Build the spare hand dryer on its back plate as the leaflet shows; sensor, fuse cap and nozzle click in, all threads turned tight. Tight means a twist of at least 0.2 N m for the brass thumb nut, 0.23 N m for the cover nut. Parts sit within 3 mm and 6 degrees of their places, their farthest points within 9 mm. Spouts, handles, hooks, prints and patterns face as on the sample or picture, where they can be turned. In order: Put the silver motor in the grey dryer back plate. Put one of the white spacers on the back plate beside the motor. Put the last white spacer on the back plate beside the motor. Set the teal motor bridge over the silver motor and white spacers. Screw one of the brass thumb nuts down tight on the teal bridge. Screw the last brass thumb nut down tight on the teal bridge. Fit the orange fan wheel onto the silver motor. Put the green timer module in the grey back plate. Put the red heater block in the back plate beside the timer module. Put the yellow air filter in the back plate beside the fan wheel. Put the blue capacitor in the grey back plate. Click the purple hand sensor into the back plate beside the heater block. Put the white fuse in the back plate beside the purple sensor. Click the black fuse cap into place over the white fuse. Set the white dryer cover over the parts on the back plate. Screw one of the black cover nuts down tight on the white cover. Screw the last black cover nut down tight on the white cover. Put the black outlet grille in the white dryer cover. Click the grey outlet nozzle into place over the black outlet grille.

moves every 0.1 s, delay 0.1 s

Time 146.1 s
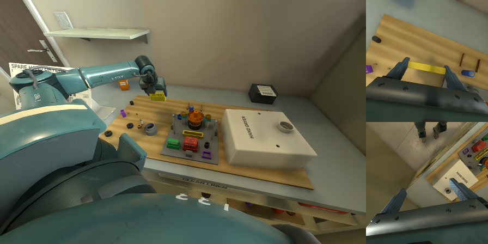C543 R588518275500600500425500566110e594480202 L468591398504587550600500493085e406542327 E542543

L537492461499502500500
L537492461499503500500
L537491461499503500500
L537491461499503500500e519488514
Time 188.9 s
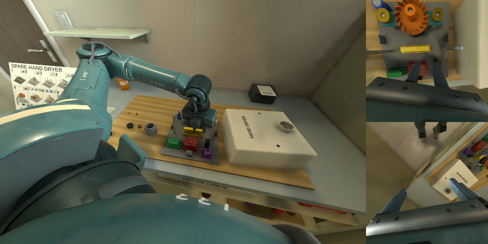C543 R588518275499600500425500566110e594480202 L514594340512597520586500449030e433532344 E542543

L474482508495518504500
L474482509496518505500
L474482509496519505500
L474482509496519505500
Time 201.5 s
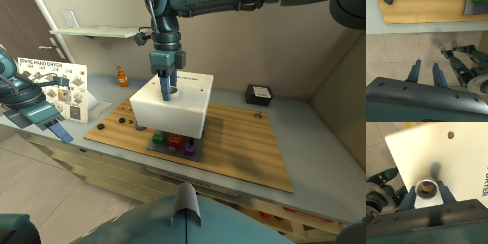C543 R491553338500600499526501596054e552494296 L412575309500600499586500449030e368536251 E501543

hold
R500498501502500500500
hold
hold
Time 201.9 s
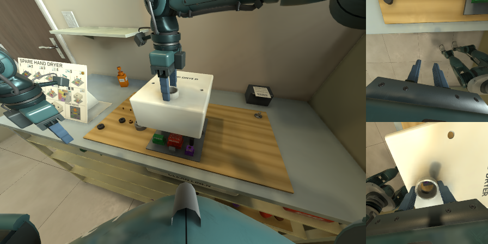C543 R491553338500600499526501596054e552493296 L412575309500600499586500449030e368536251 E501543

R500498499502500499500
hold
R500498500
R501498500
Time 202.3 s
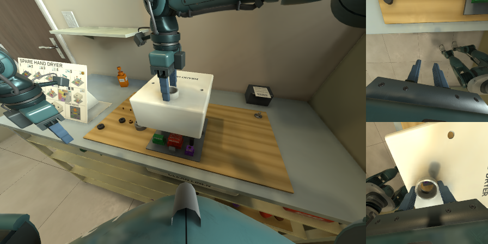C543 R491553338500600500526500596054e552493295 L412575309500600499586500449030e368536251 E501543

R504501500
R506504500
R505506500
R502507500501500499500
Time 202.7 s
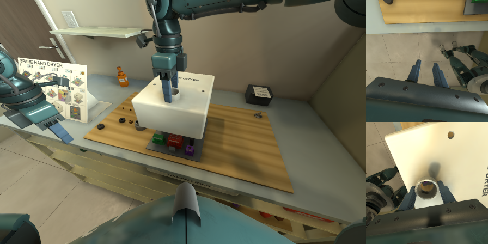C543 R492555338500600500526500596054e554493296 L412575309500600499586500449030e368536251 E501543

R500512500
R499518500
R500527500
R500534500
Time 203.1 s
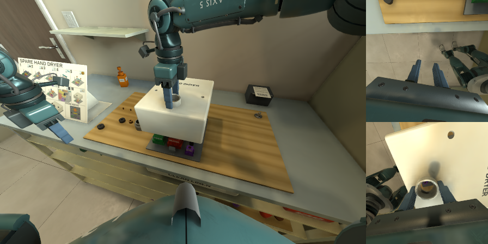C543 R492562338501600500526500596054e554495297 L412575309500600499586500449030e368536251 E501543

R500537500
R500534500
R500524500e497507504
R500515500e497504502
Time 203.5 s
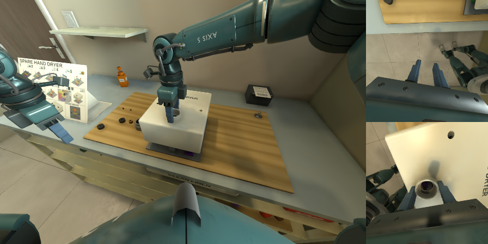C543 R492578338501600499526500596054e553501301 L412575309500600499586500449030e368536251 E501543

R500509500e498502501
R500508499e498501501
R500507500e498501501
R500507500e498502501
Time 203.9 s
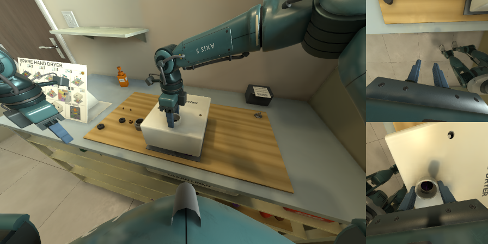C543 R492582338501600500526500596054e553503302 L412575309500600500586500449030e368536251 E501543

R501507500e498502501
R500508500e498502501
R500510500e497503502
R500510500e497503502
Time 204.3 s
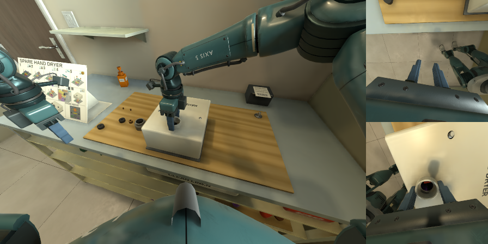C543 R492586338501600500526500596054e553504303 L412575309500600499586500449030e368536251 E501543

R500506500e498501501
Re499499500
hold
hold
R500501500500500500510
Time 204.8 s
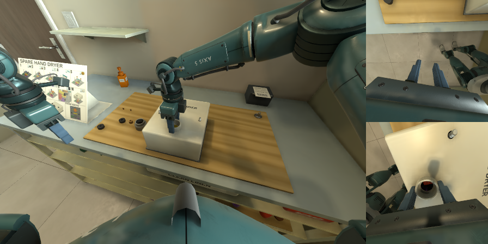C543 R492589338501600500526500596054e552506304 L412575309500600499586500449030e368536251 E501543

hold
hold
hold
R500498500 L500500501500499500520
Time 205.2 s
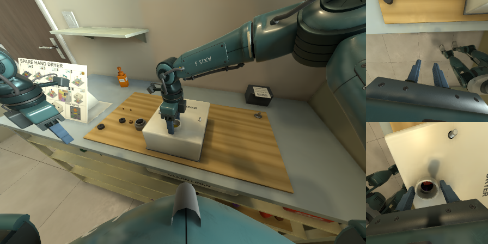C543 R492589338501600500526500596064e552506304 L412575309500600499586500449030e368536251 E501543

R501488500 L500500508500496500500
R505479499500501500500 L501502517500491500500
R521478494500505500500e520480489 L502507525500486500500
R538483488500510501500e534476485 L502513531500483500500
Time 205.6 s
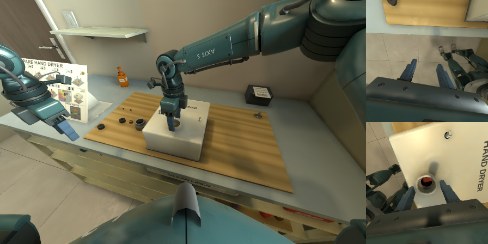C543 R496583337501600500529500596064e556501302 L412576316500600499592500461050e369534256 E501543

R548489485500512501500e542478482 L503516534500482500500
R551493484500512500500 L503517534500481500500
R551495484499512499500e547491483 L502518534501481500500
R550495484499512500500e551499484 L501518534501481500500
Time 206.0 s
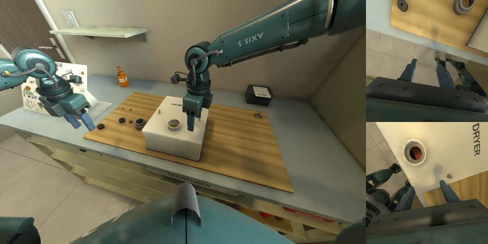C543 R517578331500600500546500589064e575494294 L413583330500600499599500487050e373532267 E501543

R551496485499512500500e554507483 L502518533501481500500
R551496485500511499500e554513481 L502518533500482500500
R550496485500512499500e553516478 L502518533500482500500
R550496484500512500500e552520475 L502518534501481500500
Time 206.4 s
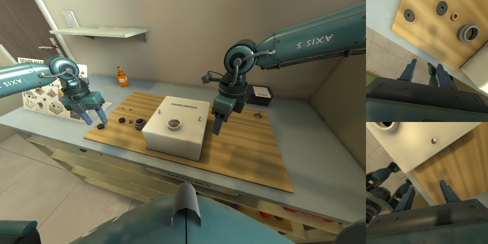C543 R536577325500600500558500581064e592496288 L413590343500600499599500511050e377532275 E501543

R550496484500512500500e551525472 L502518533501481500500
R551496485500512499500e547528469 L502518533500481500500
R551496485499512499500e543532466 L502519533500481500500
R551496485499512500500 L502519533501481500500
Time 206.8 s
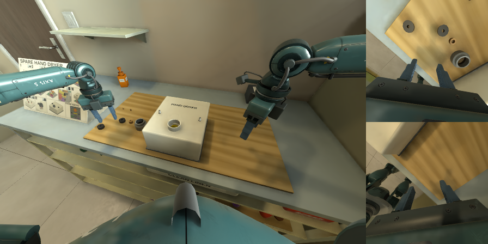C543 R560575318500600500573500568064e619510273 L414599359501600499591500542050e388535290 E501543

R551497485500512500500e533532460 L502519532501482500500
R550497485500511499500e528535462 L502518532501482500500
R547497486499511499500e522532464 L501519530500482500500
R542498487499510499500e515526468 L501518527500484500500
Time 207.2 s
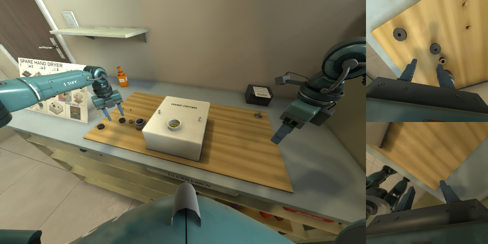C543 R580574311499600500584500554064e631524256 L414607372501600499576500565050e399540300 E501543

R532499490500507499500 L501514520500488500500
R523501493500505499500 L501510513501492500500
R514502496 L500509507501495500500
R509502498499502500500 L499508503
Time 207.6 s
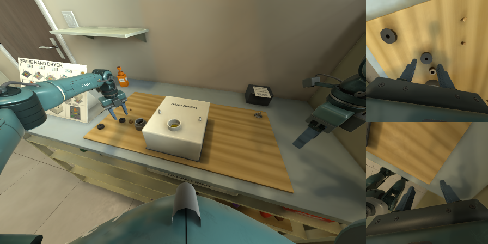C543 R591574308500600500588500547064e634532248 L415612378501600500567500575050e408544305 E501543

L500504501
R501501500
L500500500
hold
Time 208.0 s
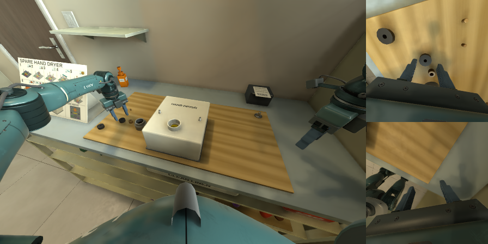C543 R592575308500600500589501546064e635532247 L415613379501600500566499575050e408545305 E501543

hold
hold
L497508499
L495515498
L496517498
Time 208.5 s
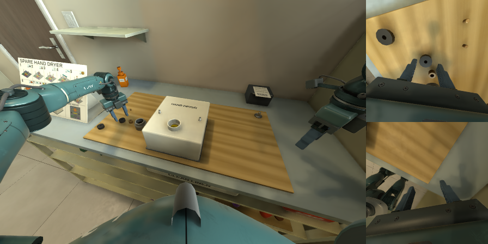C543 R592575308500600500589500547064e635532247 L414616378501600500566500575050e408546305 E501543

L498513500500501500477
L500508500
hold
hold
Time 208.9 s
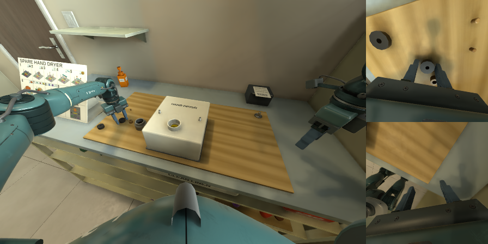C543 R592575308500600500589501547064e635532247 L413620378501600500567500574036e409548305 E501543

L500500500
hold
L500500500500500500494
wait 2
L500487500500498500500
L501472500500496501500
L507458498500494500500
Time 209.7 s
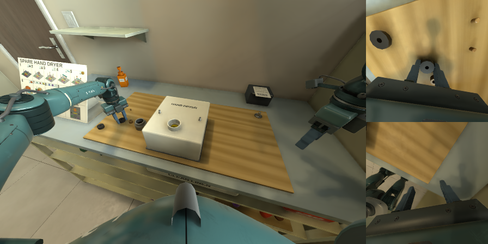C543 R592575308500600500589500547064e635532247 L414616378501600500566500575033e407545305 E501543

L516452495500493500500
L527454492500493500500
L537461489500492500500
L545469487499492500500e503478498
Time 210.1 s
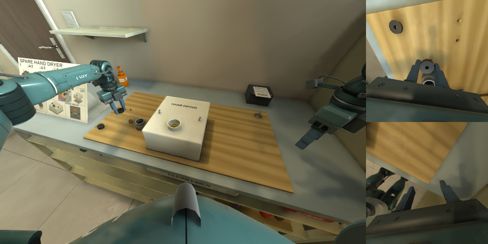C543 R592575308500600500589500547064e635532247 L422597376500600500558500582033e404535303 E501543

L549475485499492499500
L551481484499492499500
L552484484500492500500
L553485485500492500500
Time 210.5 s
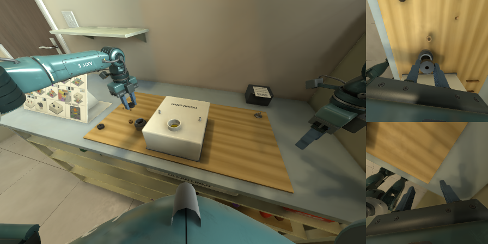C543 R592575308500600500589500547064e635532247 L440588370501600500549500587033e407529303 E501543

L553484485500492499500
L552484484500492499500
L552484484500492500500
L553485484499492500500
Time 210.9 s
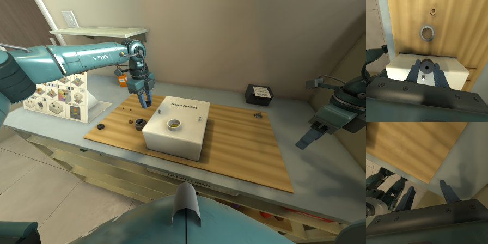C543 R592575308500600500589500547064e635532247 L465581363500600500537499593033e417524307 E501543

L552485485499492499500
L552484485500492499500
L552484484500492500500
L553485483500492500500e538487502
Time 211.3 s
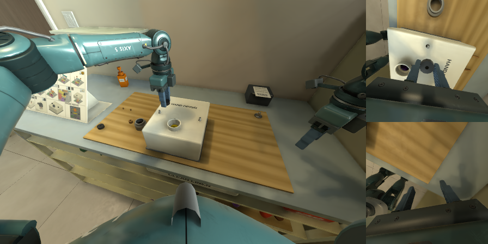C543 R592575308500600500589500547064e635532247 L487574357500600500525500597033e431520310 E501543

L552487484500492500500
L550490485500493499500
L546494486500493499500
L535501489500495500500
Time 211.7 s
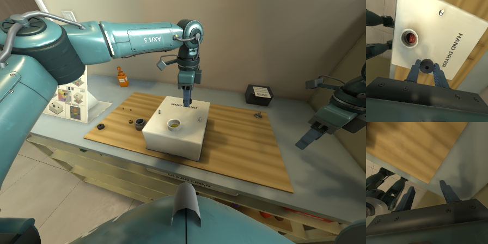C543 R592575308500600500589500547064e635532247 L509569350501600500515500599033e447516310 E501543

L522507493500496500500
L510510497
L503509500
L501506500
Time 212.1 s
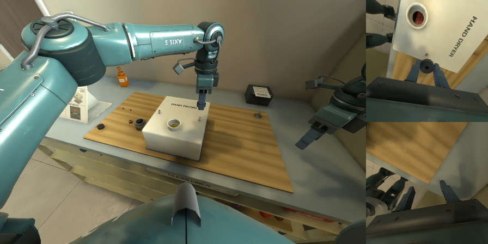C543 R592575308500600500589500547064e635532247 L517571348500600500509500600033e452517310 E501543

hold
hold
hold
hold
L499507500
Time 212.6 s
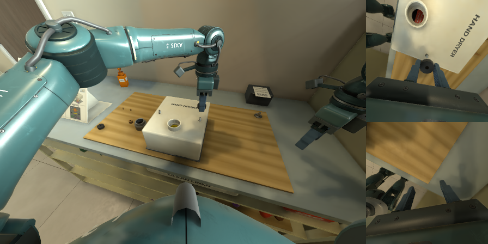C543 R592575308500600500589500547064e635532247 L517573348500600500510500600033e453518310 E501543

L500514500
L500519500
L501520500
L500517500
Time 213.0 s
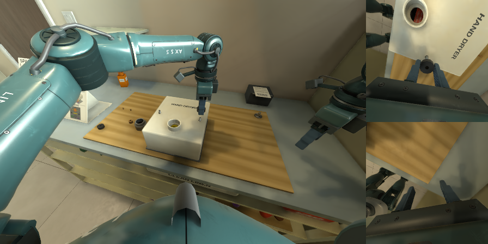C543 R592575308500600500589500547064e635532247 L517578348500600500510500600033e452520311 E501543

L500513500
L500510500
L500508500
L500507500
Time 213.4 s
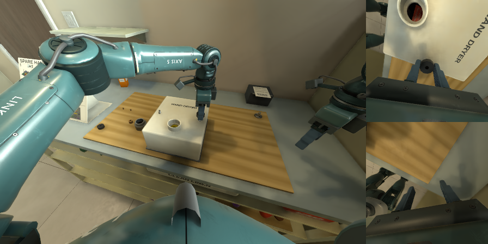C543 R592575308500600500589500547064e635532247 L517585348500600500510500600033e452523312 E501543

L500507500
L500507500
L500506500
L500504500
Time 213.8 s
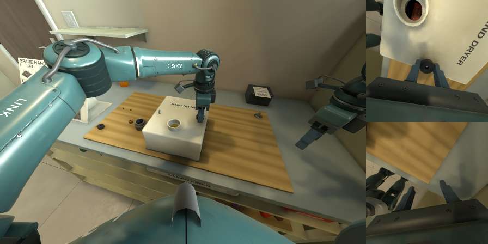C543 R592575308500600500589500547064e635532247 L517587348500600500510500600033e452525312 E501543

hold
hold
L500502500500513500500
L500502500500527500500
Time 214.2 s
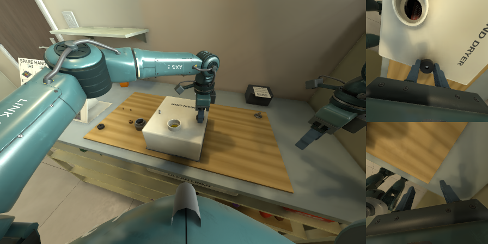C543 R592575308500600500589500547064e635532247 L517588348500600500516500599033e452525312 E501543

L500502500500540500500
L500502500500549500500
L500502500500553500500
L500502500500553500500
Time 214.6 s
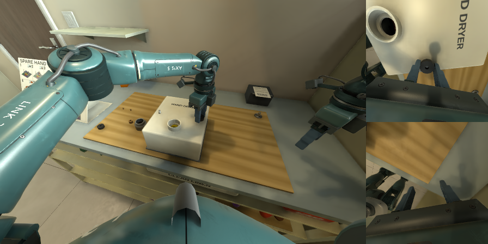C543 R592575308500600500589500547064e635532247 L517588348500600500566500575033e452527312 E501543

L500502500501553500500
L500502500501554500500
L500502500501554500500
L500502500501554500500
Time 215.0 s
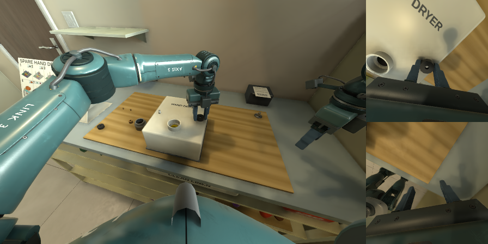C543 R592575308500600500589500547064e635532247 L517588348500600499600500498033e452529313 E501543

L500502500501554500500
L500502500501554499500
L500502500501553499500
L500502500501554500500
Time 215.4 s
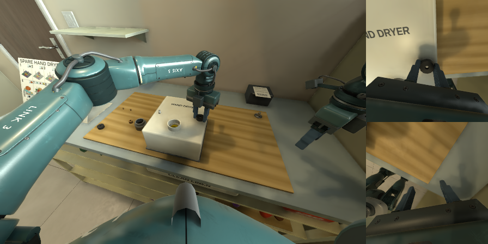C543 R592575308500600500589500547064e635532247 L517588348500600499577500436033e452531313 E501543

L500502500500554500500
L500502500500554500500
L500502500501553500500
L500502500501553499500
